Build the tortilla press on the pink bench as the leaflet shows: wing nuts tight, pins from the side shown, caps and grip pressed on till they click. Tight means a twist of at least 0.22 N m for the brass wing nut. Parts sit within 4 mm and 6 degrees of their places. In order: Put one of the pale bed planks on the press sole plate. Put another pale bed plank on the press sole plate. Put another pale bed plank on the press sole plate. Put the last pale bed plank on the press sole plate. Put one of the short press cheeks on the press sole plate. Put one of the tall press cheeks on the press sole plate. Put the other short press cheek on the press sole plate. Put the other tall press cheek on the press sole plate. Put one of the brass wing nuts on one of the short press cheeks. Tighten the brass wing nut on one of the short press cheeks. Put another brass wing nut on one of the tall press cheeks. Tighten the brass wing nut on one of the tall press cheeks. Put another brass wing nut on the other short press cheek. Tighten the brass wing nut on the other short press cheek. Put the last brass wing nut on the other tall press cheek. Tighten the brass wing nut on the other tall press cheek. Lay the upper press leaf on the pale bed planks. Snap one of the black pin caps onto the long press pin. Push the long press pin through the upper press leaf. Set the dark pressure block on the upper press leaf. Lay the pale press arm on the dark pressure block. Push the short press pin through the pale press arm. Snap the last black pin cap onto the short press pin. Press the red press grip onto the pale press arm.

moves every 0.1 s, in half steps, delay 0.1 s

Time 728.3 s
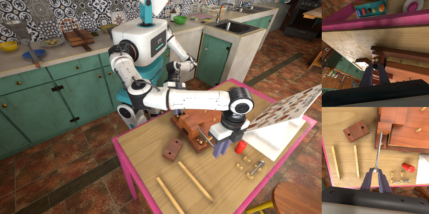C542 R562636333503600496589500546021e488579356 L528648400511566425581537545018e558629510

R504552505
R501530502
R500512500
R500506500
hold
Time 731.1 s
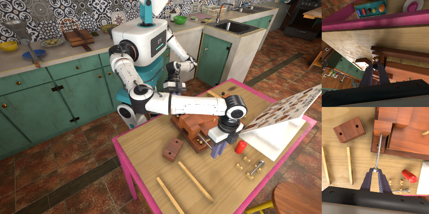C542 R562647338502600495588500548021e487584356 L528648400511566425581537545018e558629510

R495500509
R496500511
R494500511
R493500510
R493498510
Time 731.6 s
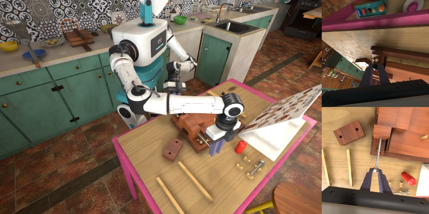C542 R561648341502600495588500548021e485584355 L528648400511566425581537545018e558629510

R496498511
R496500511
R493500510
R493500510
R493500510
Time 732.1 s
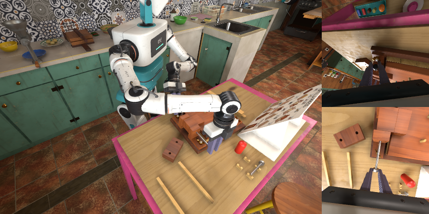C542 R559647343502600495588500548021e483584354 L528648400511566425581537545018e558629510

R496500511
R496500511
R493500510
R493500510
R496498511
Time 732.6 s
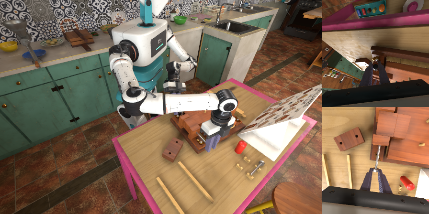C542 R558648346502600495588500548021e481584353 L528648400511566425581537545018e558629510

R495498509
R493500510
R493500510
R496500511
R494500511
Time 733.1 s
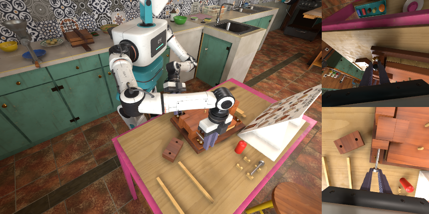C542 R556647349502600495588500547021e480584353 L528648400511566425581537545018e558629510

R493500510
R495498509
R495498509
R494498511
R494500511
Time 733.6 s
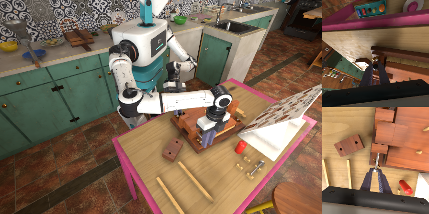C542 R555647351502600495588500548021e478584352 L528648400511566425581537545018e558629510

R495500509
R495500509
R493500510
R493500510
R494500511
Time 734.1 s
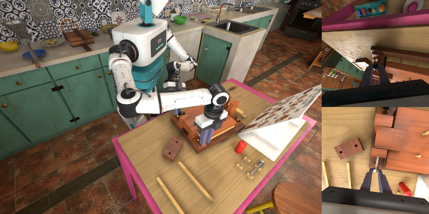C542 R553648354502600495588500548021e477585352 L528648400511566425581537545018e558629510

R494498511
R495498509
R495500509
R493500510
R493500510
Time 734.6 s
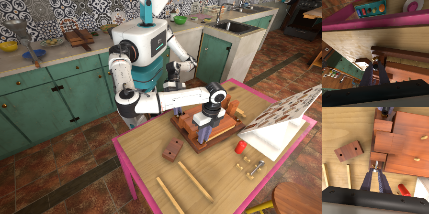C542 R552648357502600495588500548021e476585352 L528648400511566425581537545018e558629510

R493500510
R493500510
R494500511
R494500511
R493498510
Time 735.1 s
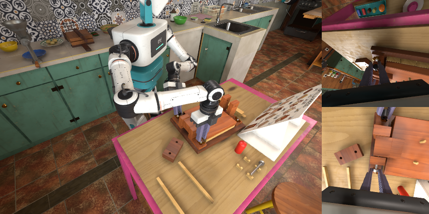C542 R550648360502600495588500548021e474585351 L528648400511566425581537545018e558629510

R495498509
R495500509
R493500510
R494500511
R493500510
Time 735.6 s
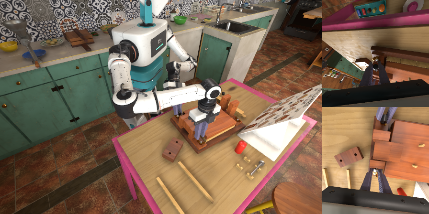C542 R549647362502600495588500548021e474585351 L528648400511566425581537545018e558629510

R494498507
R495498504
R497500503
hold
hold
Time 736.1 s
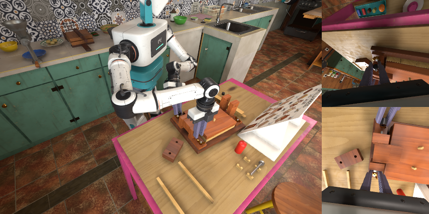C542 R548647364502600495588500548021e473585351 L528648400511566425581537545018e558629510

hold
L499500498
L500500496
L502498490
L504498489498498501500
L504498489
L505498487498500501500
